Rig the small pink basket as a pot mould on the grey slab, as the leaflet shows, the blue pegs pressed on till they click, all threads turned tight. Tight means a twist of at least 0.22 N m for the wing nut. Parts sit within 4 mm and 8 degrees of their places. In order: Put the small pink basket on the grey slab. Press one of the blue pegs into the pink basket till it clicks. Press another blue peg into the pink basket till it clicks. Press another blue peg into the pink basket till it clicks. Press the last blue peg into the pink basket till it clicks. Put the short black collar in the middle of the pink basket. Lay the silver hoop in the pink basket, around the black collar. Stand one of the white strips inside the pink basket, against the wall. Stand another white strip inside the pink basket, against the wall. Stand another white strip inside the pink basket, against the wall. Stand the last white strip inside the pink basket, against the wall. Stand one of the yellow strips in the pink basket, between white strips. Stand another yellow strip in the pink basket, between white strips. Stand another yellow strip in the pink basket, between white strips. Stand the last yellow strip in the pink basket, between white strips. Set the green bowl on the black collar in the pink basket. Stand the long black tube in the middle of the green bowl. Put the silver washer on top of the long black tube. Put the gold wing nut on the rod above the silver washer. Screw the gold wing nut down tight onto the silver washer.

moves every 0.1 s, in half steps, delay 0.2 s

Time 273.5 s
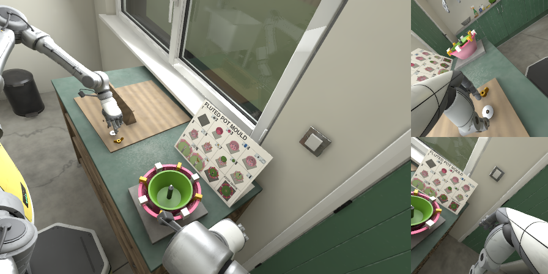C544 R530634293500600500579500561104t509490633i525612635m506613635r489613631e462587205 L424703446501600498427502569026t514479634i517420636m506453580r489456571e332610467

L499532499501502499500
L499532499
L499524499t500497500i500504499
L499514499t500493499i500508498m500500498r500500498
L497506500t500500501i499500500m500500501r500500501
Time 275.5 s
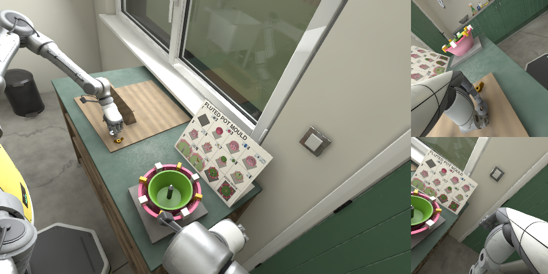C544 R530634293500600500579500561104t509490633i525612635m506613635r489613631e462587205 L425711445501600500428501569016t515474634i517432635m507453577r489456568e335613469

Lt501486497m500500497r500499497
hold
L497494497t501486497m500500497r500499497
L499472499e494486497
L509448489t501487498m500500497r500499498e497474494
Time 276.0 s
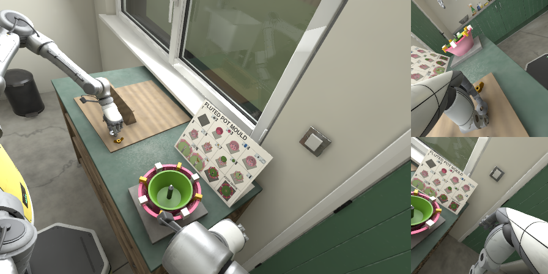C544 R530634293500600500579500561104t509490633i525612635m506613635r489613631e462587205 L425711445501600500428501569016t515474634i517432635m507452573r489456564e335613469

L526436470t501488498m500500497e513470496
L545442446t501488497m500499497r500499499
L564454428499502501500t501488497
L574464419t501488497
L577466416499502499500t501488497e590484503
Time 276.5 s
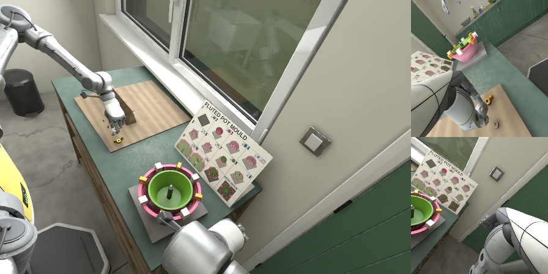C544 R530634293500600500579500561104t509490633i525612635m506613635r489613631e462587205 L430699439502600499428502569015t515473634i517432636m507452568r489454561e337607468

L576464414t501488497e593482497
L576464414t501488497e596484491
L575466416t501488497e597486486
L575466416499502499500t501488497e595486481
L577464416t501488497e598490476
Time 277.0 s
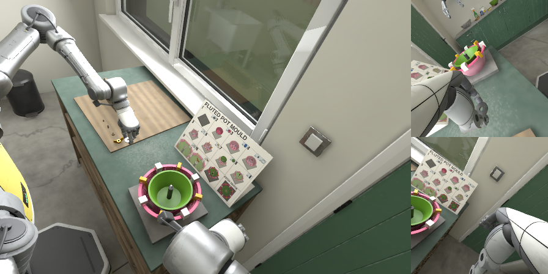C544 R530634293500600500579500561104t509490633i525612635m506613635r489613631e462587205 L452689416501600498429502570015t515472634i517432636m507451567r489454560e362603468

L576464417500502497500t501488497e597490469
L576464417t501488497e594490463
L576466417t501488497e593490456
L576466417497502497500t501488498e591490450
L576464417t501488498
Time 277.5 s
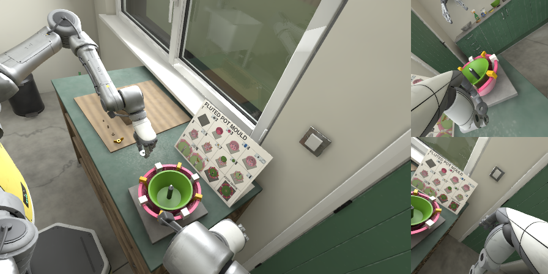C544 R530634293500600500579500561104t509490633i525612635m506613635r489613631e462587205 L473680393501600499430502571015t515472634i517432636m507451567r489454560e389599460

L576464417t501488497i502512496
L574464419t501488497
L567476426500502497500t500488497e574498436
L555496439t500488497e562508444
L537518460t500487497i501511497e544516462
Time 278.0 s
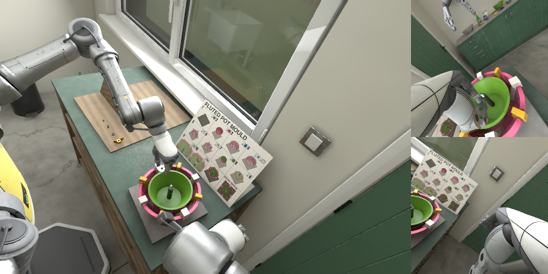C544 R530634293500600500579500561104t509490633i525612635m506613635r489613631e462587205 L495671370501600498431502572015t515473634i517432635m507451567r489454560e412596444

L515534483t500487497
L500536500t500487497
L496528504t500488498
L497514503t500488498
Lt500488498
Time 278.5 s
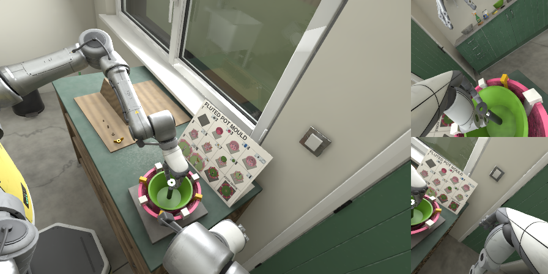C544 R530634293500600500579500561104t509490633i525612635m506613635r489613631e462587205 L503676361501600498432502573015t515473634i516432635m507451567r489454560e422600436

L497500500t500488497
Lt500488497
Lt500488497
Lt500488497
Lt500488497
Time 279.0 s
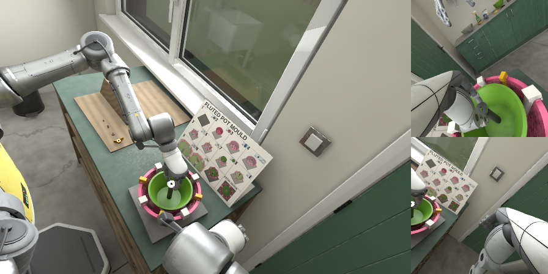C544 R530634293500600500579500561104t509490633i525612635m506613635r489613631e462587205 L503679361502600498431503573015t515473634i516432635m507451567r489454560e423601436

L496496501t500488497
Lt500488497
Lt500488497
Lt500488497
Lt500488497
L497500500t500488497
L499502499t500488497
L500506497503500500500t500488498
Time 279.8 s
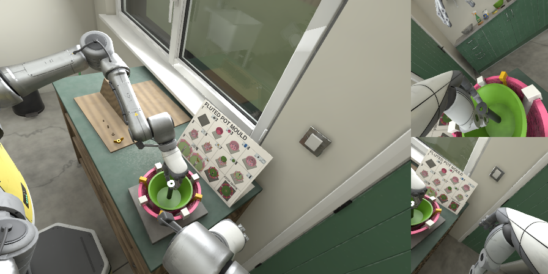C544 R530634293500600500579500561104t509490633i525612635m506613635r489613631e462587205 L503678361502600498431503573015t515472634i516432635m507451567r489454560e422601436

L499508496t499488498
L497508497t499488497
L497508500t499488497
L496510501t499488497
L496510501t499488497
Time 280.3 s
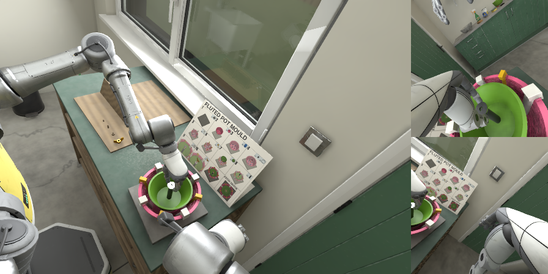C544 R530634293500600500579500561104t509490633i525612635m506613635r489613631e462587205 L504681361502600499431502573015t515473634i516432635m507451567r489454560e423602435

L497508500t499488497
L497508500t499488497
L497506500t499488497
L497502500t499488497
Lt499488497
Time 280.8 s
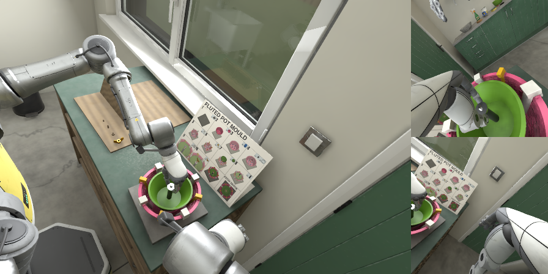C544 R530634293500600500579500561104t509490633i525612635m506613635r489613631e462587205 L504684361502600499432502573015t515473634i516432635m507451567r489454560e424604435

Lt499488497
Lt499488497
Lt499490498i502510497
Lt500496499i501504499
Lt500501500i500499500
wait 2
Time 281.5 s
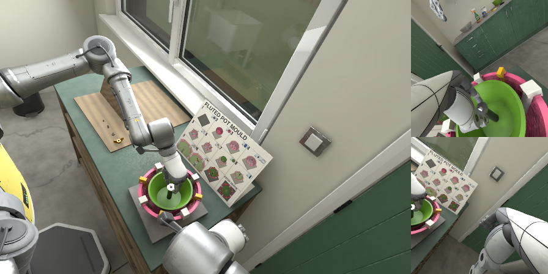C544 R530634293500600500579500561104t509490633i525612635m506613635r489613631e462587205 L504684361502600499431502573016t515473634i517431635m507451567r489454560e424604435

Lt500501500i500499500
Lt500502500i500497500
Lt499506500i500492500m500500502r500501503
Lt499505500m500501506r500501506
Lt500502500m500501506r500503507
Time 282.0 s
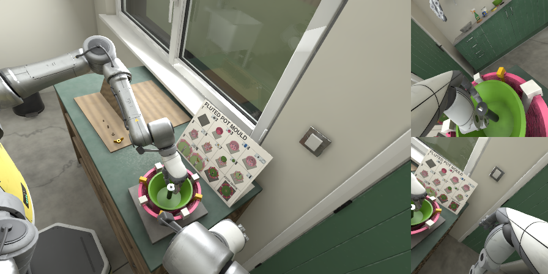C544 R530634293500600500579500561104t509490633i525612635m506613635r489613631e462587205 L504684361502600499431502573020t514476634i517428635m507451567r489454561e424604435

Lt500499500m500500506r500501506
L496482501m500500506r500501505
L496462501t501498500m500500506e494474497
L493432504m500501504e487460498
L486414508t500498500i499501500m500500502r500500501e477456505
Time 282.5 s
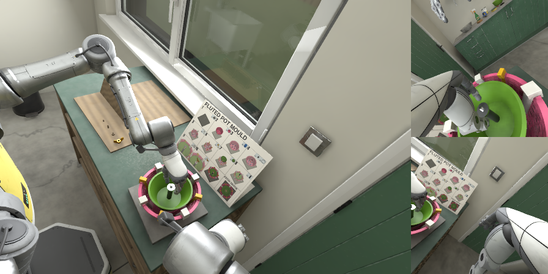C544 R530634293500600500579500561104t509490633i525612635m506613635r489613631e462587205 L504681361502600499431502573025t514478634i516422636m507452577r489457570e424603436

L464446532i500501500m500500501e462472527
L442492558500502500500i500502500e449492548
L429524576t500499500e436506560
L421534583t500499500i500502500
L418536583500502503500t500496499i500504499r500500499
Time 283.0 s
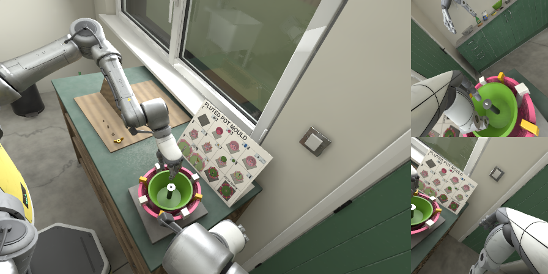C544 R530634293500600500579500561104t509490633i525612635m506613635r489613631e462587205 L495670370503600499432503573022t514476634i516422636m507453580r489457571e414594442

L420538581t500499500i500502500r499500500
L420538581t500497499i500503499r500500499e418514550
L418538583t500501500i500499500r500500501
L418536583501502501500t500499500i500502500
L418538583t500495499i500505499m500500498r500500498
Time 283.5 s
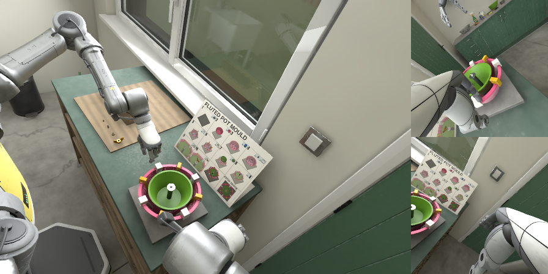C544 R530634293500600500579500561104t509490633i525612635m506613635r489613631e462587205 L474680392502600499433502574018t515473634i517426635m507453580r489457571e392598458

L418536583t500499500i499501500m500500501r500500499e414516526
L418536583500502503500t500498500i500502500m499500500
L420536581t500502501i500498501m500500501r500500501
L420538581t499500500i500501500
L421536580503502503500t500495499i500506499m500500498r500500499e421516506
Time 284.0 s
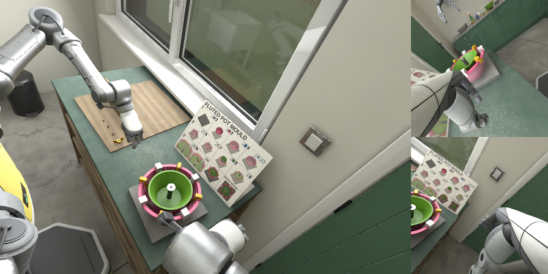C544 R530634293500600500579500561104t509490633i525612635m506613635r489613631e462587205 L452690415502600499434502575015t515471634i517427635m506453580r489457570e366603467

L427534574t500500501i499500500m500500501r500500501e432510501
L445536555t500496500i500503500m500500499r500500499
L465538533t500502501i500498501m500500502r500500501
L485530517
L496520504m500500501
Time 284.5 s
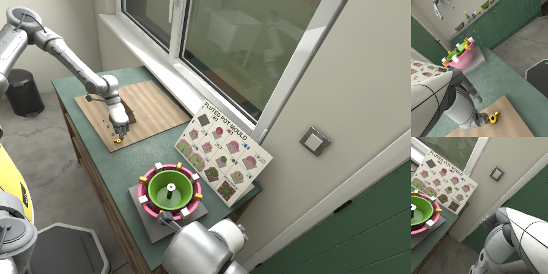C544 R530634293500600500579500561104t509490633i525612635m506613635r489613631e462587205 L435700433501600500434501575012t515469634i516429635m507453579r489457570e345608469

hold
L497502500
L497500500
hold
hold
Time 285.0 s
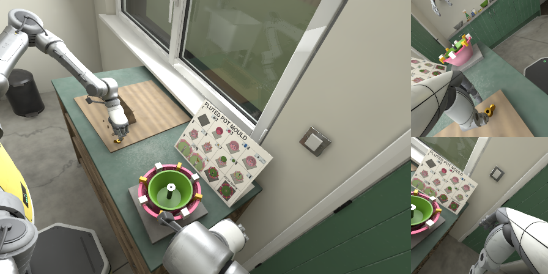C544 R530634293500600500579500561104t509490633i525612635m506613635r489613631e462587205 L434703434501600500434500575014t515471634i517428636m507453580r489457571e344610470

hold
L499498499
hold
L499500499
L499500499
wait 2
L497512500
L497524500499502501500
L499532499
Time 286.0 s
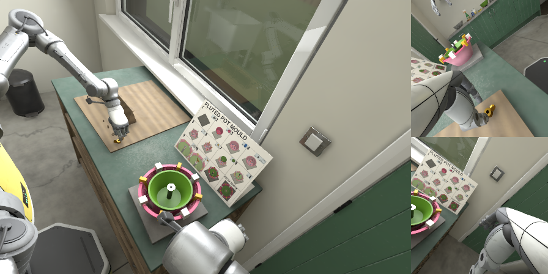C544 R530634293500600500579500561104t509490633i525612635m506613635r489613631e462587205 L434704434501600500434500575014t515471634i517428636m507453580r489457571e345610470

L499532499
L497524500
L497512500
L497506500
Li499499500
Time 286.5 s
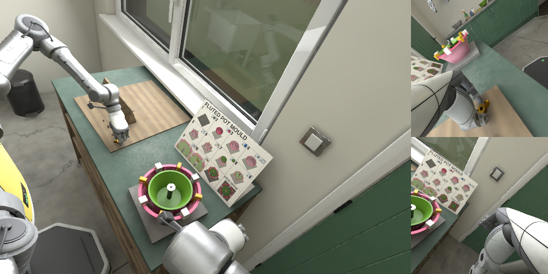C544 R530634293500600500579500561104t509490633i525612635m506613635r489613631e462587205 L434711434500600499435500576014t515471634i517428636m507453580r489457571e347615470

Lt501495500i500504500
Lt501494500i500505500
hold
Lt501493500i500507500
Lt501494500i500507500
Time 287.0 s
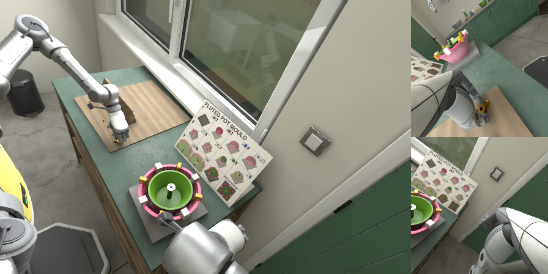C544 R530634293500600500579500561104t509490633i525612635m506613635r489613631e462587205 L434711434500600499435500576012t515470635i517429636m507453580r489457571e347615470

Lt501494499i501508499
L496508504t501492498i502511497
Lt502478492i504525490m500500497r500500497
Lt504467485i507537482
Lt504463482i508539480m500500496r500500497
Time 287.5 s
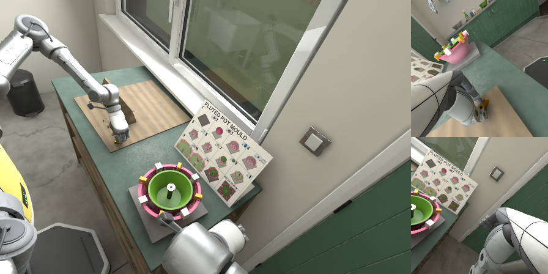C544 R530634293500600500579500561104t509490633i525612635m506613635r489613631e462587205 L434711433500600499435501576005t516464635i517432637m507453580r489457571e347615470

Lt504464482i508539480m500500497r500500497
Lt503471485i506529483m500500497r500500497
Lt503471485m500500497r500500497
Lt503471485i506530483m500500497r500499497
Lt503471485m500500497r500499497
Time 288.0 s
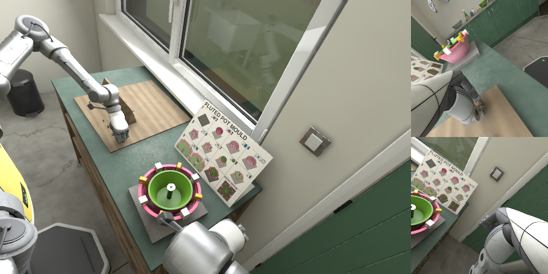C544 R530634293500600500579500561104t509490633i525612635m506613635r489613631e462587205 L434711434500600499435501576000t518455632i518442634m507453575r489457566e347615471

L496502501t503471485m500500497r500499497
L497498500t503471485m500500497
L499496499t502485494i503516493m500500499
Lt500501500i500501500m500500502r500500502
Li499500500
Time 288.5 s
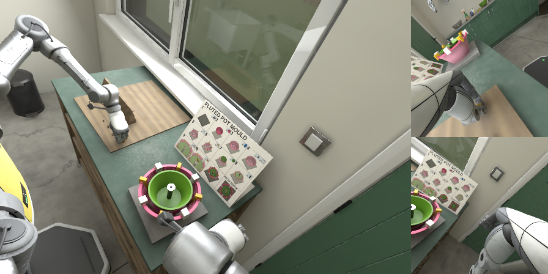C544 R530634293500600500579500561104t509490633i525612635m506613635r489613631e462587205 L434711434500600499435501576000t518455632i518442634m507453571r489455562e347615471

Li499499500
L497498500t500500499
Li500499499
Lt499505500i499495499
Lt498512501i498488500m500500502r500501503
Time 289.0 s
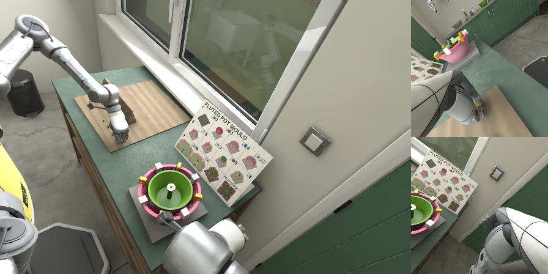C544 R530634293500600500579500561104t509490633i525612635m506613635r489613631e462587205 L434711434500600499435500576000t517458633i518440635m507453573r489455564e347615470

Li498488501r500501505
Lt499508501i499494501m500500502r500501506
L499490499t499504501i499497501m500500502
L499476499i500499501m500500502r500500503e496484498
L504468504501502499500t500503501i500498501m500500502e503484497
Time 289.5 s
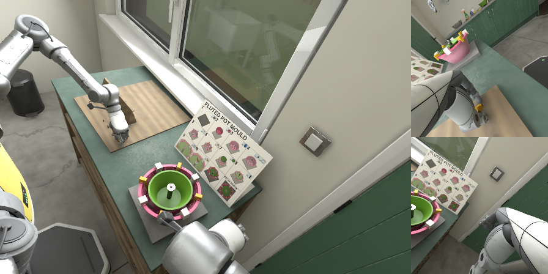C544 R530634293500600500579500561104t509490633i525612635m506613635r489613631e462587205 L434711434500600499435500576013t515470633i516428635m507453574r489457568e347615470

L514470509501504499500i500499500m499500502e507488499
L518476510500506500500i500499500m499500502
L514484509501506501500m500500502
L508492506m500500502
Lm500500502
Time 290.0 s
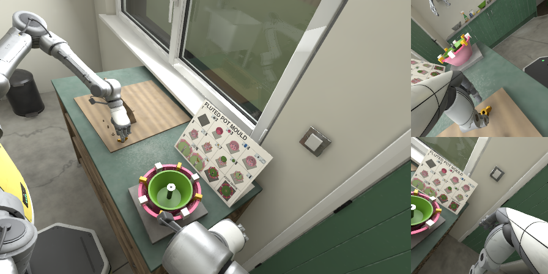C544 R530634293500600500579500561104t509490633i525612635m506613635r489613631e462587205 L437704435501600500437500578018t515474635i516425636m507453577r489457571e348612470

hold
hold
hold
L499512501499506499500
L499524501499510499500t500498500i500501500
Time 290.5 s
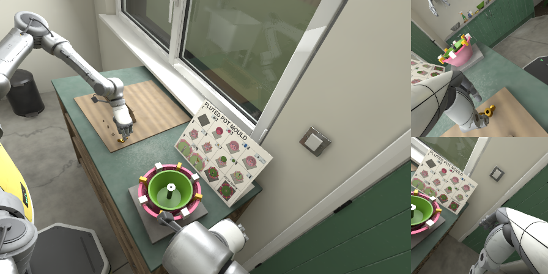C544 R530634293500600500579500561104t509490633i525612635m506613635r489613631e462587205 L438703436500600501438499579019t515474635i516425636m507453580r489457571e349611470

L497530500499508499500i500502500
L497530500i500503500
L497522500
L499514499
L499506499
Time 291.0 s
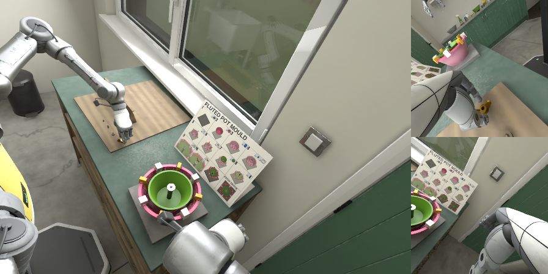C544 R530634293500600500579500561104t509490633i525612635m506613635r489613631e462587205 L438710436501600500442501582016t515472635i517427636m507453580r489457571e351616471

Lt501497500i500503500
Lt501494500i500506500
hold
Lt501494500i500507500
Lt501494500i501508500
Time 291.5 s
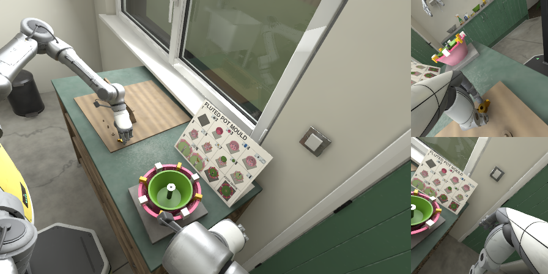C544 R530634293500600500579500561104t509490633i525612635m506613635r489613631e462587205 L438711436501600500442501582011t515469635i517430636m507453580r489457571e351617471

Li501509499
Lt500497499i501507498
Lt501493497i502511496m500500499r500500499
Lt501488496i502515495m500500496r500500497
Lt501485496i502516495
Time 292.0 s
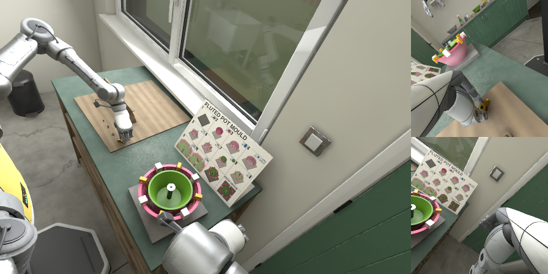C544 R530634293500600500579500561104t509490633i525612635m506613635r489613631e462587205 L438711436501600499442501582006t516466635i517433637m507453580r489457571e351617471

Lt501486496m500500497r500500497
Lt501486496m500500497r500500497
Lt501486496m500500497r500500497
Lt501486496m500500497r500500497
Lt501486496m500500497r500499497
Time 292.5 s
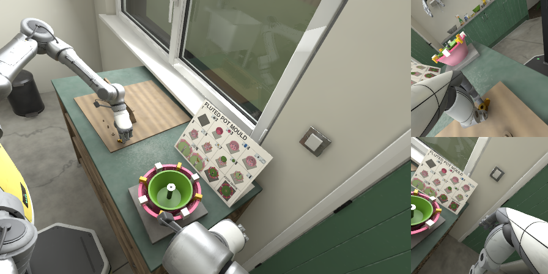C544 R530634293500600500579500561104t509490633i525612635m506613635r489613631e462587205 L438711436501600499442501582005t516465634i517434636m507453575r489456567e351617471

L496500501t501484495i503518494m500500497r500499497
L497480500t502479492i504522491m500500497r500499497
L502454496t502478492i504523491m500500497e502472496
L521434475t501484495i503517494m500499497r500499498
L541428450501502501500t501490497i502510497
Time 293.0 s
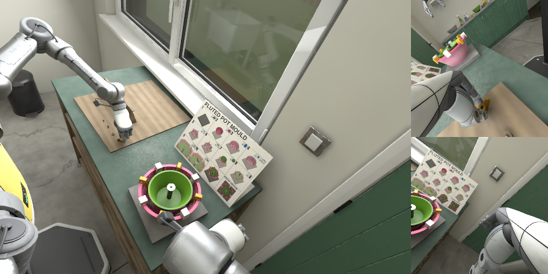C544 R530634293500600500579500561104t509490633i525612635m506613635r489613631e462587205 L438708436501600499442501582005t516464634i517435636m507452570r489455562e351616471

L560434430t500497499r500498499
L570444417t500496499i501505499e582470488
L575448413t500495498i501506498e592468481
L573446412t500492498i501508497e593470476
L573446412499502499500t500490497i501509496e591472471
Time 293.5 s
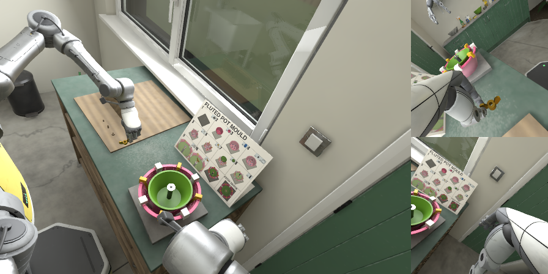C544 R530634293500600500579500561104t509490633i525612635m506613635r489613631e462587205 L453691419500600500443499582000t517459633i518442634m507451568r489453560e363607469

L573446412t501488496i502511495e593472464
L573448412t501486495i502513495e592470457
L573448414t501484494i502515494
L573448414500500500500t501485494
L572448413t501483494i503517493e585478442
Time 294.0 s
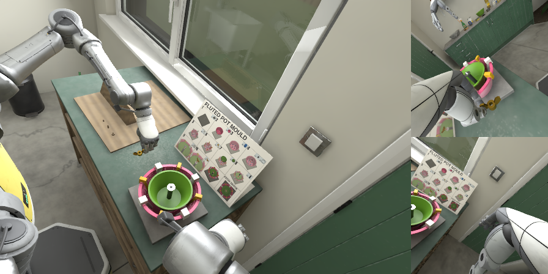C544 R530634293500600500579500561104t509490633i525612635m506613635r489613631e462587205 L474677395499600500444499583000t517458633i518443634m507452568r489453560e389598459

L573446412500502497500t501483494e582478436
L573446414500502497500t501483494e577484433
L569452418t501483493e573490431
L563464424t501483493e567500434
L542508449t501483493i503517492e551516455
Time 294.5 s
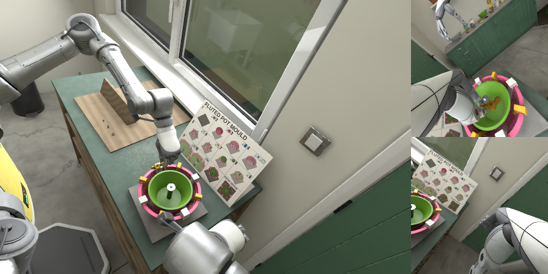C544 R530634293500600500579500561104t509490633i525612635m506613635r489613631e462587205 L495663371499600501445499584000t517458633i518443634m507452568r489453560e411591443

L520556478t501483493e535532478
L506568495t501483493e523536492
L499558501499502499500t501483493e514530498
L496538501t501483493e509518497
L496522501t501483493e506514500
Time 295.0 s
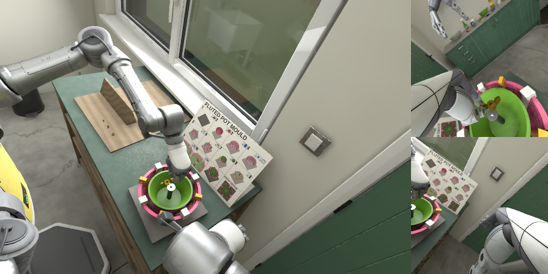C544 R530634293500600500579500561104t509490633i525612635m506613635r489613631e462587205 L504671361499600501445499584000t517458633i518443634m507452568r489453560e424595432

L496510501t502483493e503508500
Lt502483493e503506500
Lt502483493
Lt502483493
L497498500t502483493
